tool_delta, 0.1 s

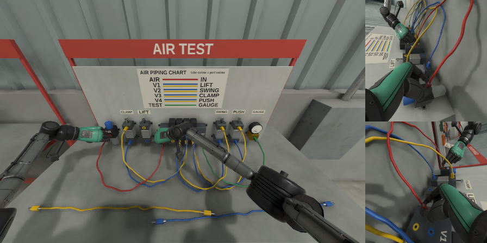R -104 465 503, -2 80 60, -100 1 -4, 3, tips 16 33 124, 16 58 126, 7 45 63, -10 43 56, -22 41 51. L -417 443 501, 1 73 68, -100 1 0, 2, tips 15 -35 124, 16 -59 125, 7 -45 63, -10 -43 56, -22 -42 51. Base. Head 0 30. Camera 1395, 0 54 84, 100 0 0

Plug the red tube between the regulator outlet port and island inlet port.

R495500504500500500497t500509497i501490497m500500500r500500500l500500500 L494500505500500500498t501491497i501509497m500500500r500500500l501501500 B500500500 E501500
